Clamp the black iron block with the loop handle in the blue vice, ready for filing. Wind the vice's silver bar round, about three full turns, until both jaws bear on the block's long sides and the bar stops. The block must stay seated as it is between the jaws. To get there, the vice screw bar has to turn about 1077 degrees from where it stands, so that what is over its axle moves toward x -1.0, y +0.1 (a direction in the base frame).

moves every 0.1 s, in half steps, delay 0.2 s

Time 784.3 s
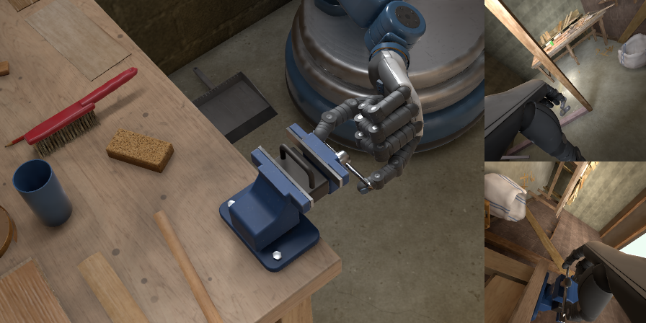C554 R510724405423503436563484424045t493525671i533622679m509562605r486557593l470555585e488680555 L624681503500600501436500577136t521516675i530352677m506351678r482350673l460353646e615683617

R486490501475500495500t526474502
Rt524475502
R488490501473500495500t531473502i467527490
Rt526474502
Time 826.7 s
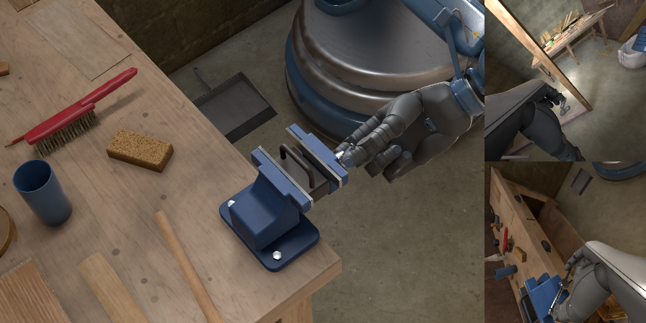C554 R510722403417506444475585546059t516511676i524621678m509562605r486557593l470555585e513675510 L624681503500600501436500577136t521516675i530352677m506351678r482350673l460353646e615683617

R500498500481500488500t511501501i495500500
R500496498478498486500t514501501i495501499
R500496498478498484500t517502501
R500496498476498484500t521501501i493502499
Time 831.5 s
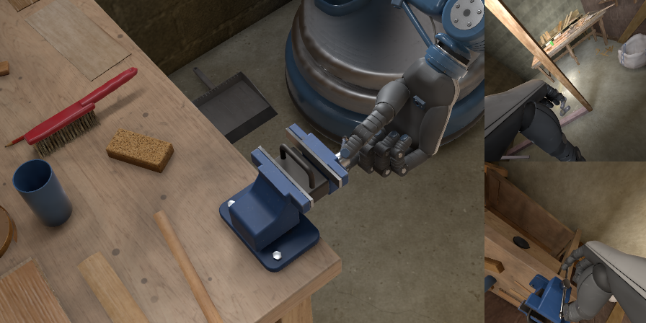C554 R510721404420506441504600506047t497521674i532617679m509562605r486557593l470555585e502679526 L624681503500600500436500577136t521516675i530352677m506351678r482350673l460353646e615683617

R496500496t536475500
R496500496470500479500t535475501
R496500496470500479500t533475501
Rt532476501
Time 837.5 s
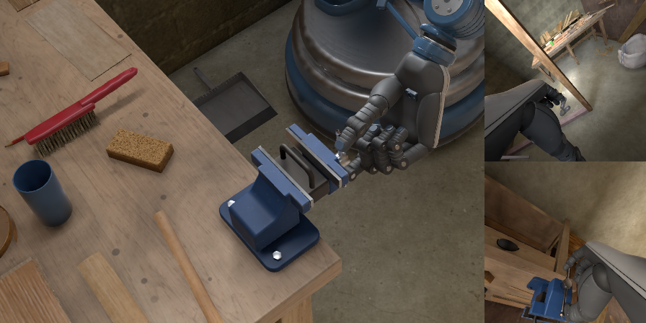C554 R509722405420506440517598487046t495522672i527618678m509562605r486557593l470555585e499680535 L624681503500600501436500577136t521516675i530352677m506351678r482350673l460353646e615683617

hold
R496496498469502475500
hold
R496498498469500475500
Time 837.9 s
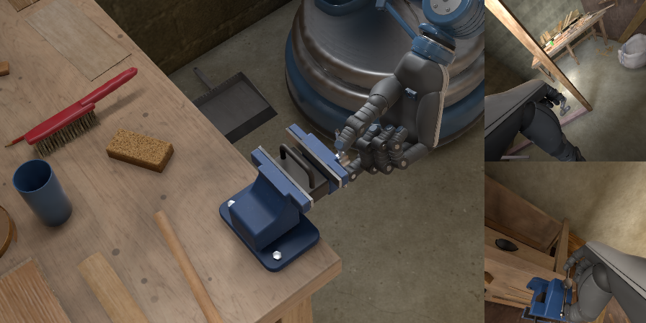C554 R509722405421506439518597486046t495522672i527618678m509562605r486557593l470555585e498681535 L624681503500600501436500577136t521516675i530352677m506351678r482350673l460353646e616683617

hold
R496496498469500475500
R496496498469502475500
R496496498469502475500
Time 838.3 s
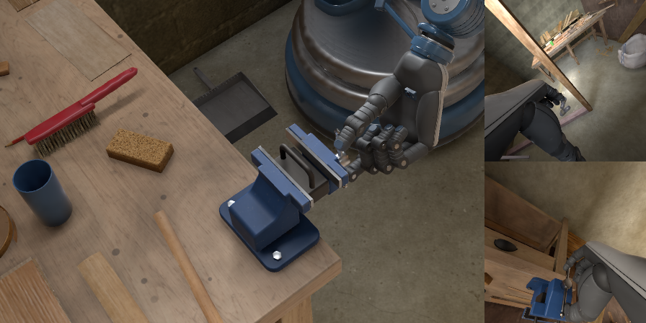C554 R509722405421506439519597485046t495523672i527618678m509562605r486557593l470555585e498681536 L624681503500600500436500577136t521516675i530352677m506351678r482350673l460353646e616683617

hold
R496496498469500475500
hold
R496496498469502475500
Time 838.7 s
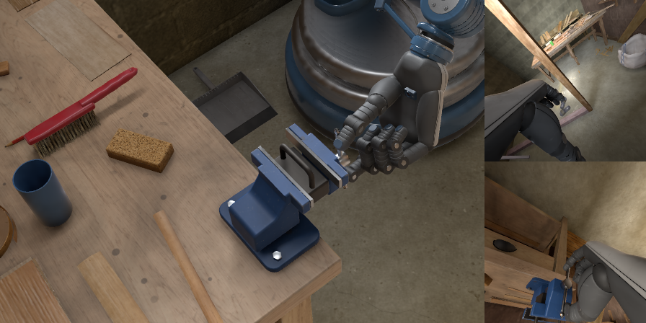C554 R509722405421506439520597483046t495523672i527619678m509562605r486557593l470555585e498681536 L624681503500600501436500577136t521516675i530352677m506351678r482350673l460353646e616683617

R496498498469502475500
R496498498469500475500
hold
hold
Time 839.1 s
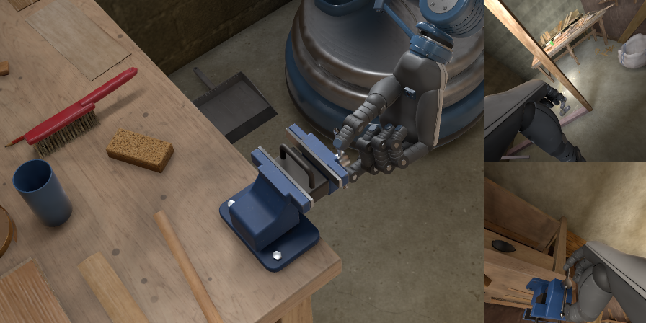C554 R509722405421506439521596482046t495523672i527618678m509562605r486557593l470555585e498681537 L624681503500600500436500577136t521516675i530352677m506351678r482350673l460353646e615683617

R496496498469502477500
R496496498469502475500
hold
R496498496469500475500
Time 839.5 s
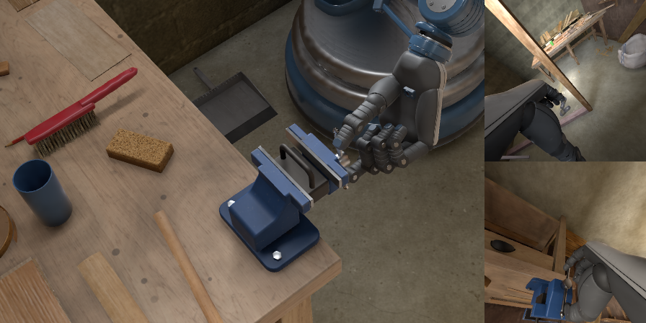C554 R509722405421505439521596481046t495523672i527619678m509562605r486557593l470555585e497681537 L624681503500600501436500577136t521516675i530352677m506351678r482350673l460353646e615683617

R496498496469500475500
R496496498469500475500
hold
R496498498469502475500
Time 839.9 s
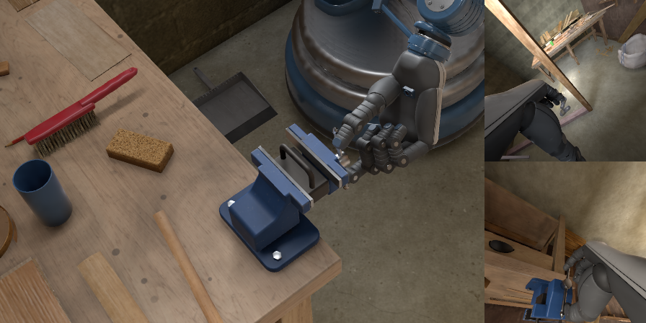C554 R509722405421505439522595479046t495523672i527619678m509562605r486557593l470555585e497681538 L624681503500600500436500577136t521516675i530352677m506351678r482350673l460353646e616683617

hold
R494498499469500475500
R494498499469500475500
R494496499469502475500
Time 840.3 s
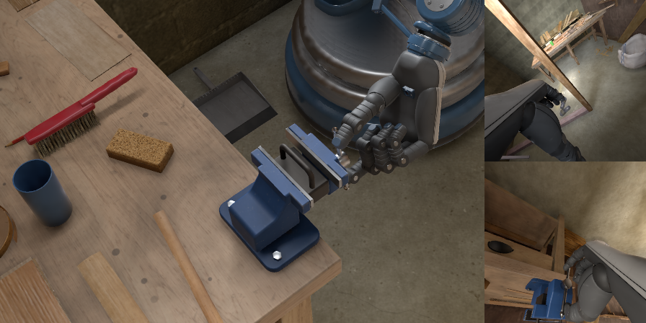C554 R509722405421505439523595478046t495523672i527619678m509562605r486557593l470555585e497681538 L624681503500600500436500577136t521516675i530352677m506351678r482350673l460353646e616683617

R496498496469502475500t524476501
R496498498469500475500t528475501
R494496499469500475500
R494498499469502475500
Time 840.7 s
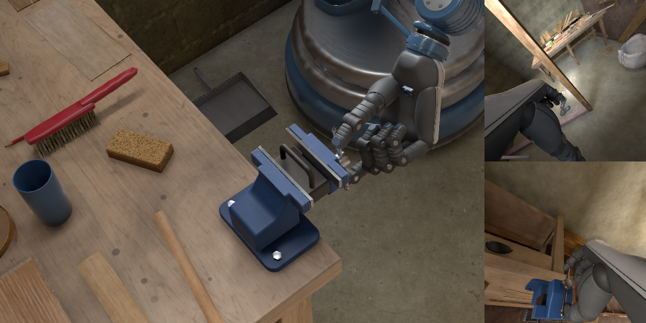C554 R509722405421505439524594477046t495523672i527619678m509562605r486557593l470555585e497681539 L624681503500600500436500577136t521516675i530352677m506351678r482350673l460353646e616683617

R494498499469502475500
R494498499467500475500
hold
R494498499469502475500
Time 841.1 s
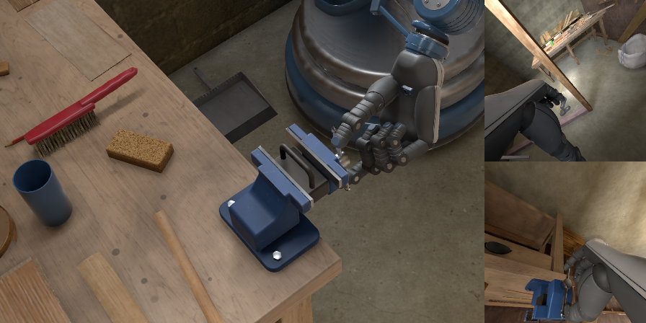C554 R509722405421505439525594476046t495523672i527619678m509562605r486557593l470555585e496681540 L624681503500600501436500577136t521516675i530352677m506351678r482350673l460353646e615683617

R494498497469502473500
Rt528476501
R494496497469500475500
R494498497469500473500
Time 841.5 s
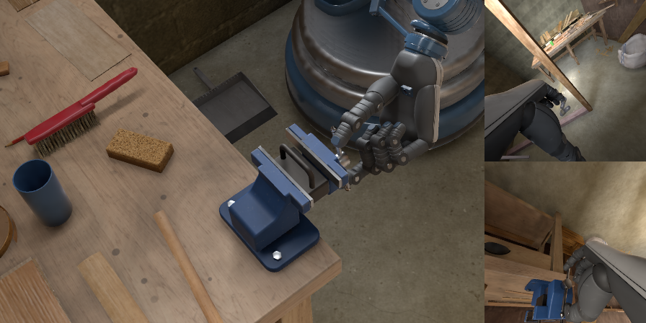C554 R509722405421505439526593474046t494523672i527619678m509562605r486557593l470555585e496681540 L624681503500600501436500577136t521516675i530352677m506351678r482350673l460353646e615683617

hold
R494496497469502475500
R494496497469502473500
hold
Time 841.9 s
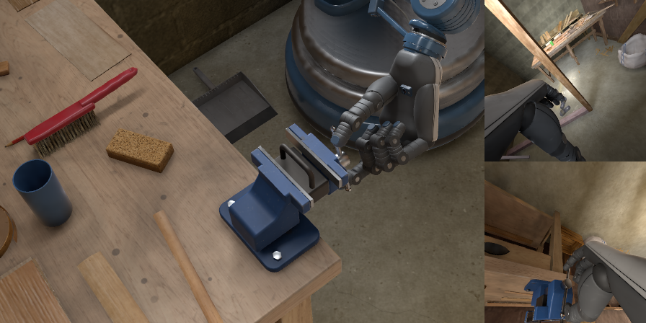C554 R509722405421505438527592473046t494523671i527619678m509562605r486557593l470555585e496681541 L624681503500600500436500577136t521516675i530352677m506351678r482350673l460353646e615683617

R494498497469500473500
hold
R494496497469500473500
hold
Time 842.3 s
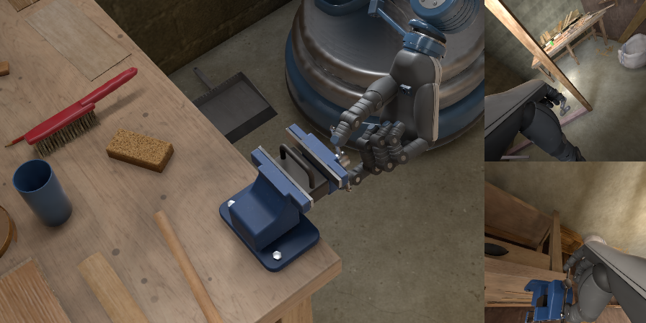C554 R509722405421505438528592471046t494523671i527619678m509562605r486557593l470555585e496681541 L624681503500600500436500577136t521516675i530352677m506351678r482350673l460353646e615683617

R494496497469500473500
hold
R494496497469502473500
R494496497469502473500
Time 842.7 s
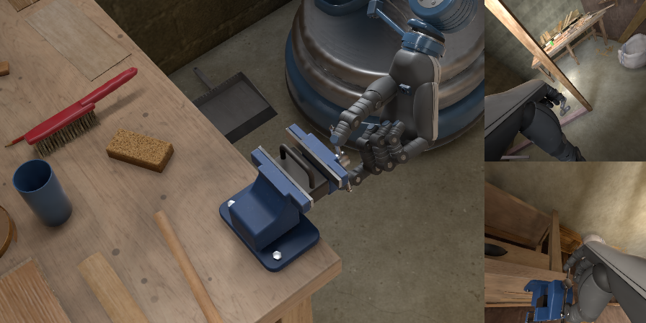C554 R509722405422505438529591470046t494523671i527619678m509562605r486557593l470555585e495681542 L624681503500600501436500577136t521516675i530352677m506351678r482350673l460353646e615683617

hold
R494496497469500473500
hold
R494496497469500473500
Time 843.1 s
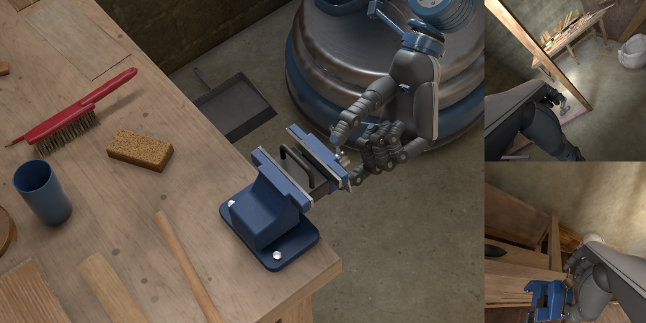C554 R509722405421505439530590469046t494523671i527619678m509562605r486557593l470555585e496681542 L624681503500600500436500577136t521516675i530352677m506351678r482350673l460353646e615683617

hold
R494496497469500473500
hold
R494496497469502473500
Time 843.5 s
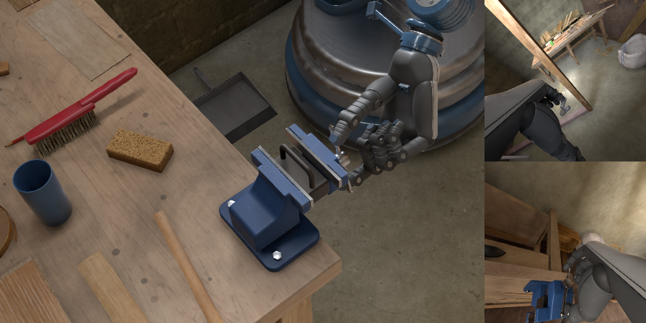C554 R509722405422505438530590468046t494523671i527619678m509562605r486557593l470555585e495681543 L624681503500600500436500577136t521516675i530352677m506351678r482350673l460353646e615683617

R494496497469502473500
R494496497469500473500
R494496499469500473500
R494496497469500473500
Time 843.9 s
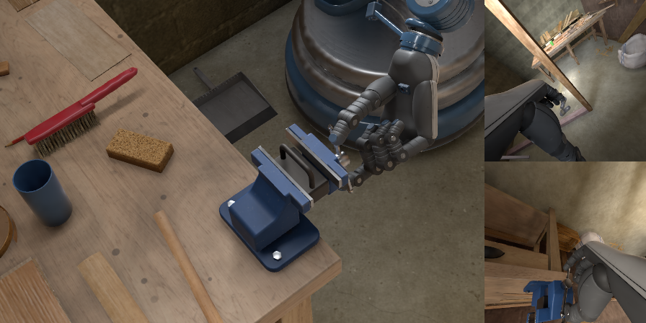C554 R509722405421505438531589467046t494523671i527619678m509562605r486557593l470555585e495681543 L624681503500600501436500577136t521516675i530352677m506351678r482350673l460353646e615683617

hold
hold
hold
R494498499469500473500
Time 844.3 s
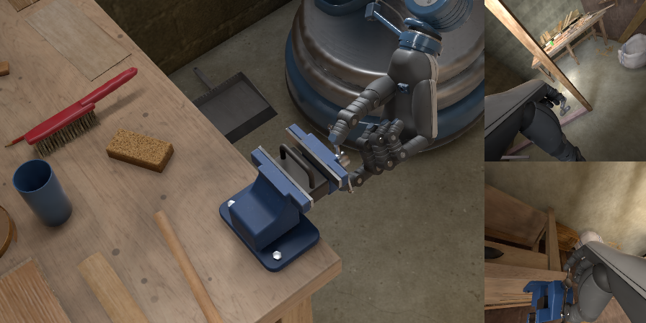C554 R509722405422504438532588466046t494523671i527619678m509562605r486557593l470555585e495681544 L624681503500600500436500577136t521516675i530352677m506351678r482350673l460353646e615683617

hold
R494496499469502473500
hold
R494498499
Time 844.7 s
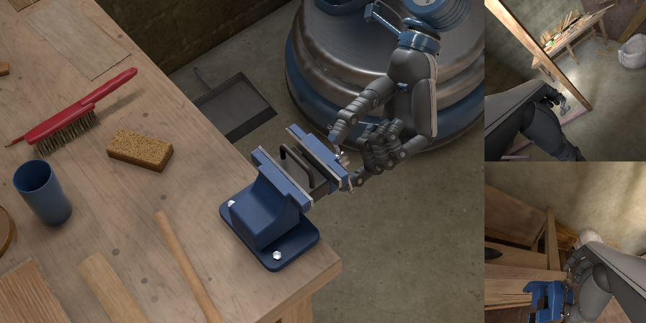C554 R509722405422504438533587464046t494523671i527619678m509562605r486557593l470555585e494681545 L624681503500600500436500577136t521516675i530352677m506351678r482350673l460353646e615683617

R494498499469500473500
hold
R492498499469500475500
R494498499469500473500
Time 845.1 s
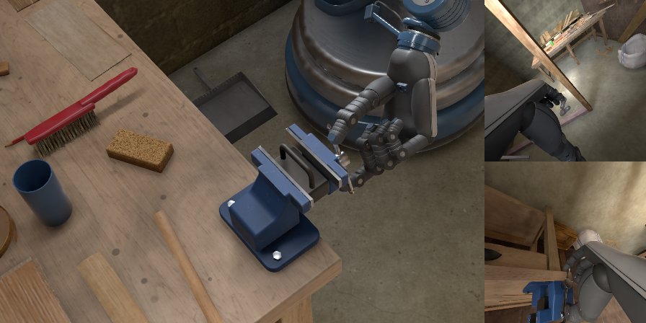C554 R509722405422504438534586463046t494523671i527619678m509562605r486557593l470555585e495681545 L624681503500600500436500577136t521516675i530352677m506351678r482350673l460353646e615683617

hold
hold
R492498499469500473500
hold
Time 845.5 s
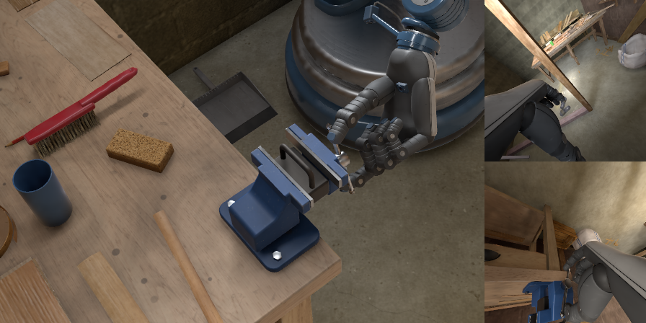C554 R509722405422504438535586462046t494523671i527619678m509562605r486557593l470555585e494681546 L624681503500600500436500577136t521516675i530352677m506351678r482350673l460353646e615683617

R492498499469502473500
hold
R492498499469500473500
hold
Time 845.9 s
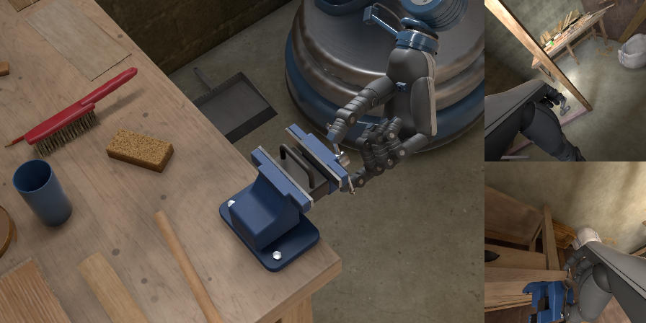C554 R509722405422504438536585460046t494523671i527619678m509562605r486557593l470555585e494681546 L624681503500600501436500577136t521516675i530352677m506351678r482350673l460353646e615683617

hold
R492498499469502473500
hold
R492498499469500473500t529476502
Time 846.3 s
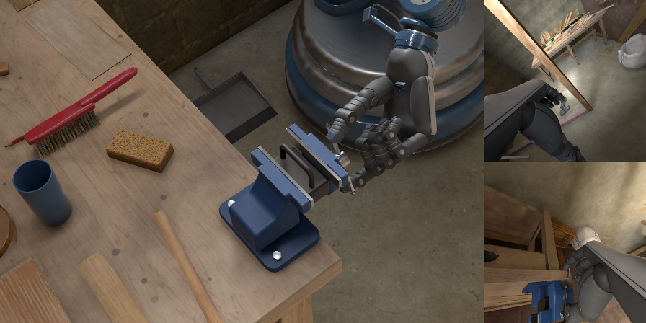C554 R509722405422504438536584460046t494523671i526619678m509562605r486557593l470555585e494681547 L624681503500600500436500577136t521516675i530352677m506351678r482350673l460353646e615683617

hold
R492498499469500473500
hold
R492498497471500473500
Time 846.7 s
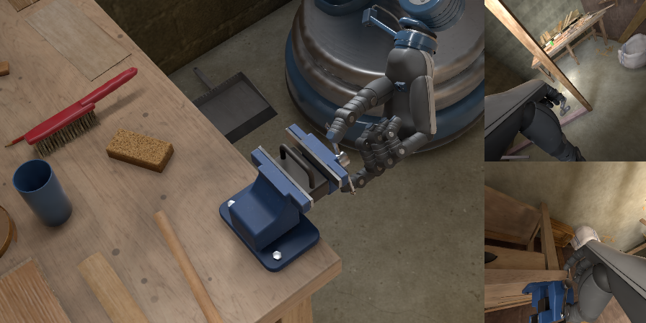C554 R509722405422503438537583458047t493523671i526619678m509562605r486557593l470555585e494681547 L624681503500600500436500577136t521516675i530352677m506351678r482350673l460353646e615683617

R492498497471500471500t524476501
Rt526476502
R492498499471500473500
R492498497469500473500t527476502
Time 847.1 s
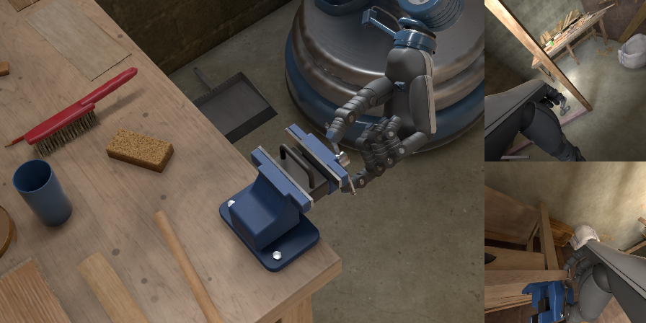C554 R509723405422503438538582457046t493523671i526619678m509562605r486557593l470555585e494681548 L624681503500600500436500577136t521516675i530352677m506351678r482350673l460353646e615683617

Rt531476502
R494496497471500473500t530476502
R494496497471500473500t532476502
R492496497471500473500t527476502
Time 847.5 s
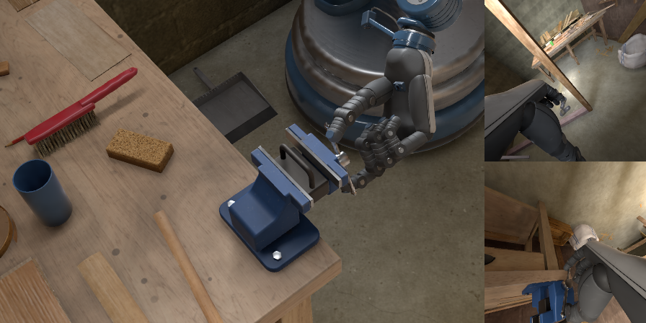C554 R509723406422503438539581456047t492523671i526619678m509562605r486557593l470555585e494681549 L624681503500600500436500577136t521516675i530352677m506351678r482350673l460353646e615683617

R492496497471500473500t525477502
R492496497471500471500t532476502
Rt527476502
R494496497471500473500
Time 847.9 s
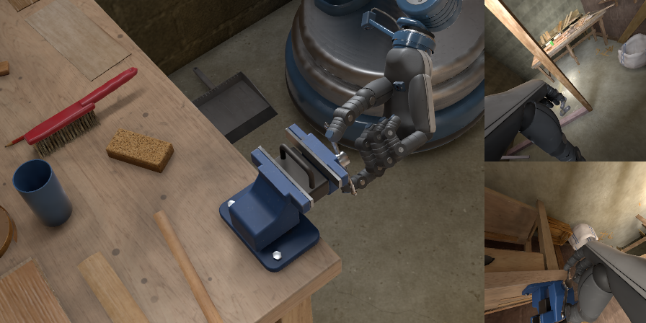C554 R509723406422503438539580455047t492523671i526619678m509562605r486557593l470555585e494681549 L624681503500600500436500577136t521516675i530352677m506351678r482350673l460353646e615683617

R494496497469498473500t532476502
Rt530476502
R492496497471500473500t527476502
R492496497471500473500t526476502
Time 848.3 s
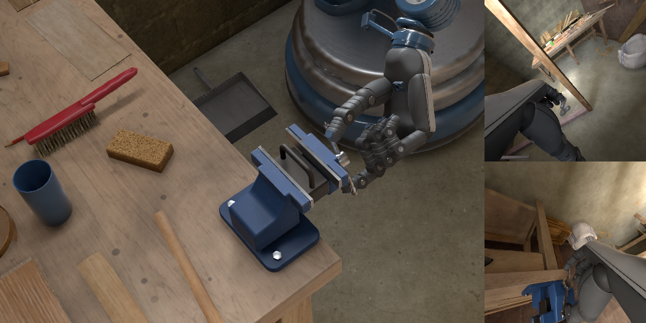C554 R509723405422503438540579453046t492523671i526619678m509562605r486557593l470555585e494682550 L624681503500600500436500577136t521516675i530352677m506351678r482350673l460353646e615683617

R492496497469500473500t530476502
R492496497469498473500t529476502
R492496497471498473500t526476502
R492496497471498473500t527476502
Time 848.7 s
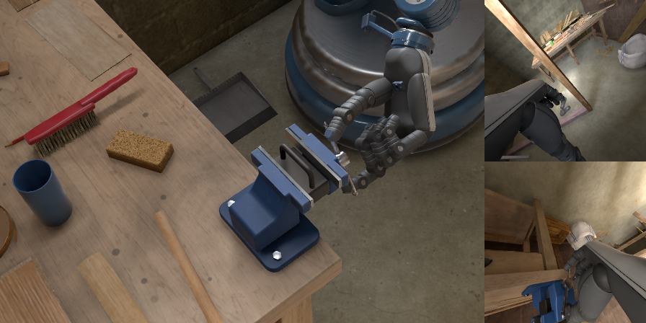C554 R509723405422503438541577452046t492523671i526619678m509562605r486557593l470555585e494682550 L624681503500600500436500577136t521516675i530352677m506351678r482350673l460353646e615683617

Rt526476502
R492496497471498473500t527476502
Rt526476502
Rt527476502
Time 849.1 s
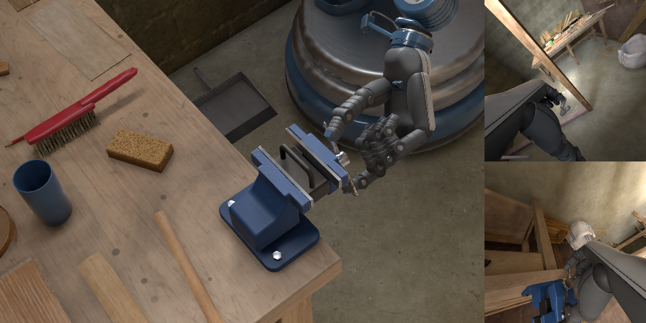C554 R509723405422503438542577451046t492523671i526619678m509562605r486557593l470555585e494682550 L624681503500600501436500577136t521516675i530352677m506351678r482350673l460353646e615683617

Rt526476502
Rt527476502i475536489
Rt526476502i475536489
R494496497471500473500t527476502i474536489
Rt526476502i474535488
Rt527476502e486498524
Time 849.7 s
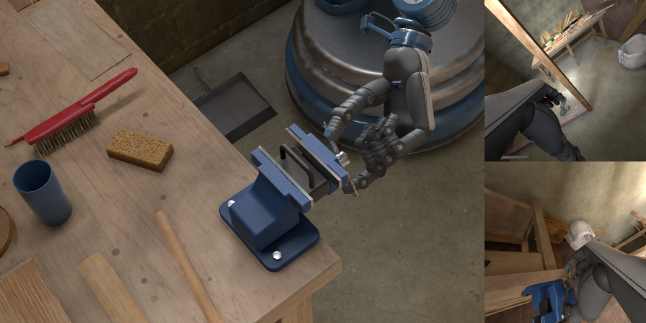C554 R509723406422503437542576451047t492523671i525620679m509562605r486557593l470555585e494682551 L624681503500600500436500577136t521516675i530352677m506351678r482350673l460353646e615683617

R491496495471498475500t526477502e478494520
Rt527477502e480496524
R491494495471498473500t526477502i474535488
Rt527477502
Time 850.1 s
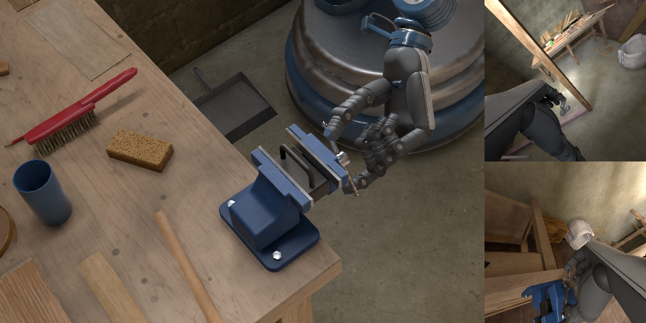C554 R509723406422503438543575450047t491522671i524619679m509562605r486557593l470555585e492681550 L624681503500600500436500577136t521516675i530352677m506351678r482350673l460353646e615683617

R492494497471498473500i475534488
hold
R492494497471498475500
R494494497471498473500e487498526
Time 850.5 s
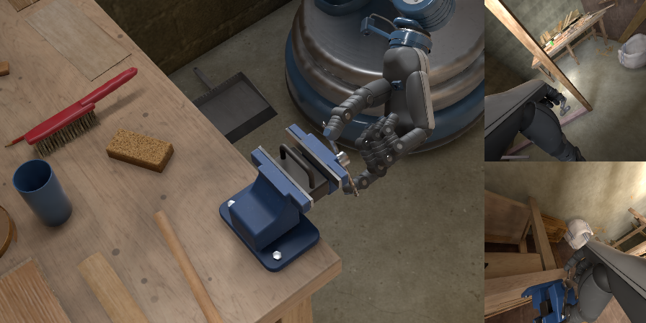C554 R509723406422503438544574448047t491522671i525619679m509562605r486557593l470555585e492681550 L624681503500600501436500577136t521516675i530352677m506351678r482350673l460353646e615683617

Re478494522
R492494497471496475500
R492494497469496475500t527477502
hold
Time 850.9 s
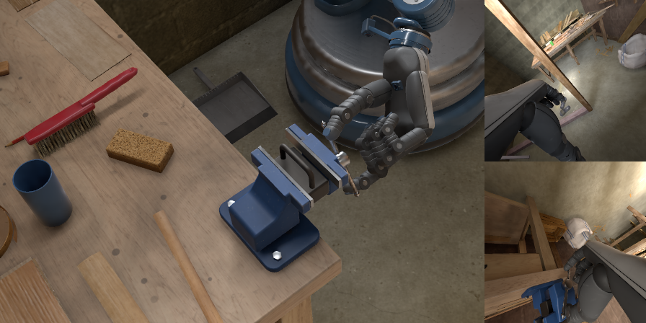C554 R509723406421503438544572447047t491522671i525619679m509562605r486557593l470555585e490681550 L624681503500600500436500577136t521516675i530352677m506351678r482350673l460353646e615683617

R492494497471496475500t527477502
Rt528477502
R492494497469496477500t527477502
Rt528477502
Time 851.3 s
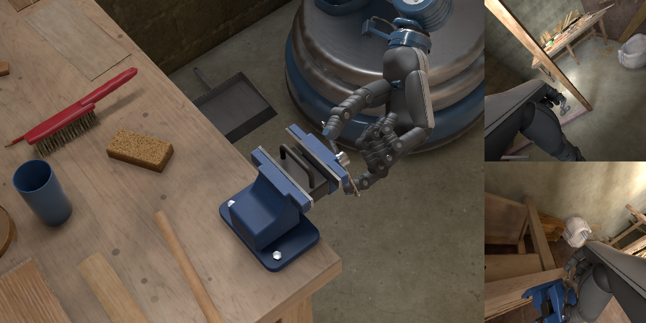C554 R509723406421504439545571446047t491522671i525619679m509562605r486557593l470555585e490680550 L624681503500600500436500577136t521516675i530352677m506351678r482350673l460353646e615683617

R492494497471496477500t527477502
R492494497471494477500t528477502
R492494497469494477500t527477502
Rt528477502
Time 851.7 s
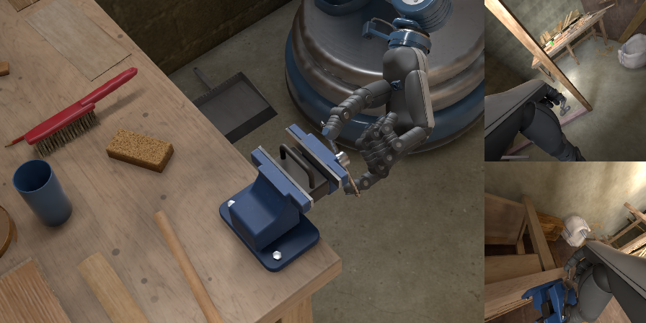C554 R509724406421504439546569444047t491522671i525618679m509562605r486557593l470555585e490680550 L624681503500600500436500577136t521516675i530352677m506351678r482350673l460353646e615683617

Rt527477502
R492494497471494477500t528477502
Rt527477501
R492494497471494477500t528477502
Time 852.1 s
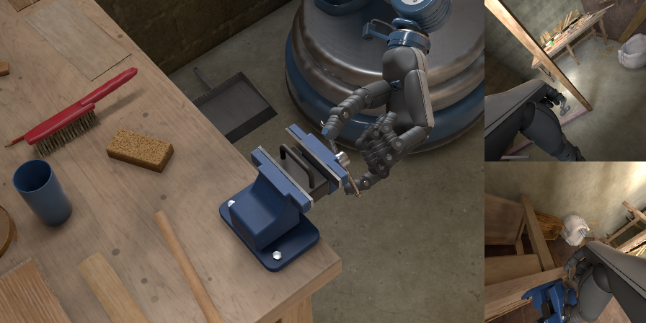C554 R509724406421504439547568443047t491522671i525618679m509562605r486557593l470555585e490680551 L624681503500600500436500577136t521516675i530352677m506351678r482350673l460353646e615683617

Rt527477502i475536488
R492494497472494479500t528478502
R492492497472494479500t527478502i474536488
R490492497472494479500t528478502
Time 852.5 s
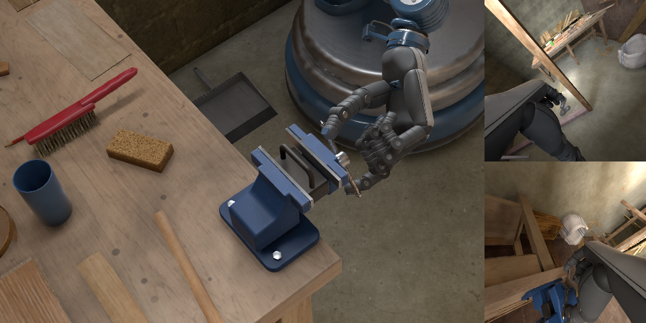C554 R509724405421504439548566442047t490522670i525618679m509562605r486557593l470555585e490681551 L624681503500600500436500577136t521516675i530352677m506351678r482350673l460353646e615683617

R490494497472494479500t527478502
R492492497472494479500t528478502i474537488
R492492497472494479500t527478502
R492492497472494479500t528478502
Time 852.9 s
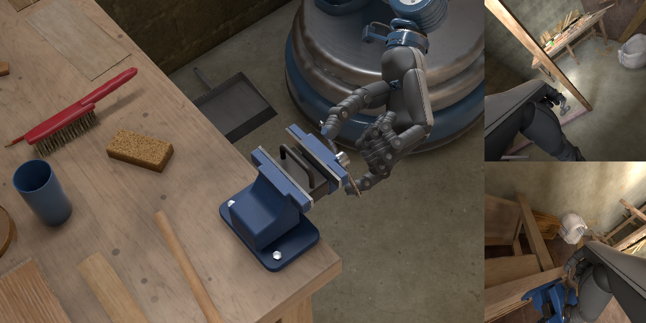C554 R509724405421504439549565441047t490522670i525618679m509562605r486557593l470555585e491681552 L624681503500600500436500577136t521516675i530352677m506351678r482350673l460353646e615683617

Rt527478502
R490494497472494481500t528478502
R490494497470494481500t527478502
Rt528478502
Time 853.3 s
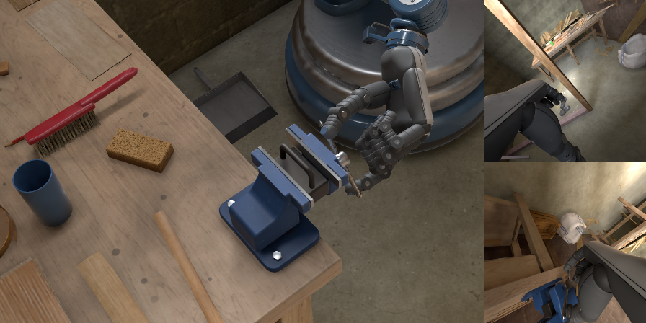C554 R509724405421504439549563440047t490522670i525618679m509562605r486557593l470555585e491681552 L624681503500600500436500577136t521516675i530352677m506351678r482350673l460353646e615683617

R490492497472492483500
R492492497472492483500
hold
R492492497472494483500
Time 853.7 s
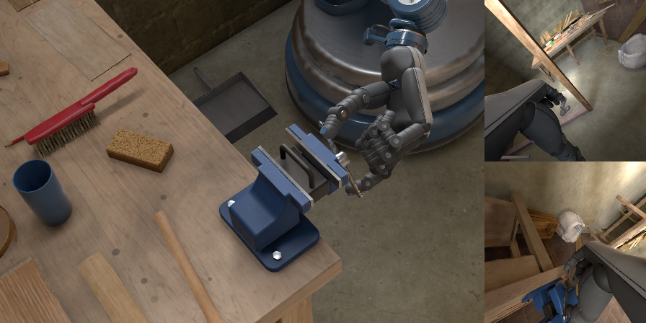C554 R509724405421505439550561439046t489522670i524618679m509562605r486557593l470555585e491681553 L624681503500600500436500577136t521516675i530352677m506351678r482350673l460353646e615683617

hold
R490492497472492483500
R490492497472492483500
hold
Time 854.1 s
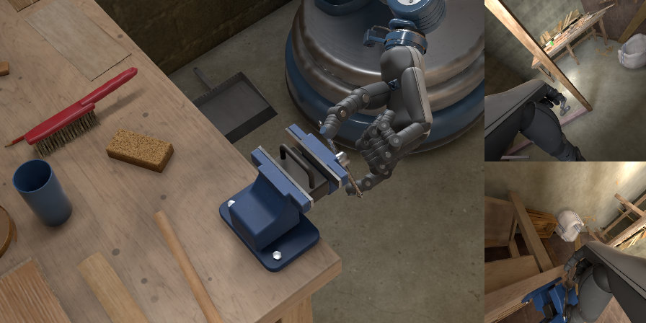C554 R509724405421505439551559438046t489522670i525618679m509562605r486557593l470555585e491681553 L624681503500600500436500577136t521516675i530352677m506351678r482350673l460353646e615683617

R492492497472492483500t528478503
Rt529477503
hold
hold
